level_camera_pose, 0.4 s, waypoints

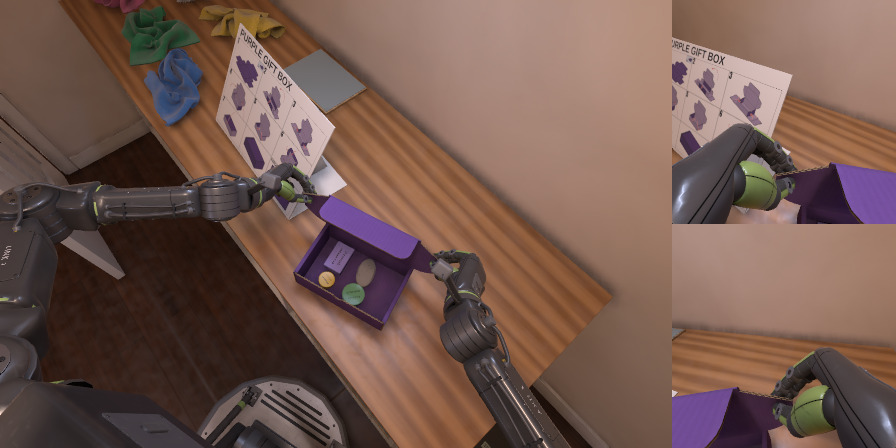R 205 722 281, -36 77 53, 82 0 57, 0, tips 14 40 123, 23 51 125, 6 54 126, -9 41 58, -21 41 53. L -59 722 434, 63 77 -6, -9 0 -100, 0, tips 14 -42 124, 24 -53 125, 8 -56 126, -10 -41 57, -21 -40 52. Base. Camera 1666, 0 89 45, 100 0 0
R551681320464577553582500557000t500500500i500500500m500500500r500500500l500500500 L485680358563577494491500400000t500500500i500500500m500500500r500500500l500500500 B500500500

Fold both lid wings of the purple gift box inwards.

R547681318481577561595500530000t503519492i498493497m499487493r499501499l500501498 L486681353562577513520500402000t504479491i497508496m497514494r499499499l500499499
